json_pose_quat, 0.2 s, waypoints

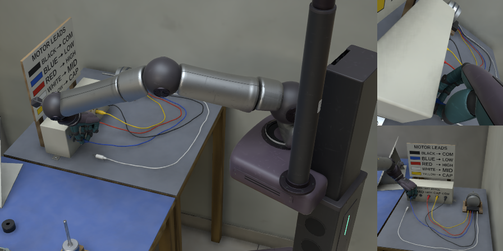R 641 250 58, 3 1 -100, 19 -98 0, 5, tips 13 35 124, 25 55 126, 7 56 125, -10 44 55, -22 42 51. Base. Camera -471 1088 1157, 50 -61 -62, -78 -62 -1
{"arm": {"position": [0.641, 0.250, 0.058], "rotation": [0.004, -0.995, -0.098, -0.015], "gripper": 0.005, "thumb": [0.013, 0.035, 0.124], "index": [0.025, 0.055, 0.126], "middle": [0.007, 0.056, 0.125], "ring": [-0.010, 0.044, 0.055], "little": [-0.022, 0.042, 0.051]}, "base": [0.000, 0.000, 0.000]}

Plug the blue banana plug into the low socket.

{"arm": {"position": [0.648, 0.257, 0.059], "rotation": [0.005, -0.995, -0.100, -0.016], "gripper": 0.000, "thumb": [0.020, 0.071, 0.107], "index": [0.020, 0.037, 0.118], "middle": [0.005, 0.040, 0.116], "ring": [-0.010, 0.043, 0.056]}}
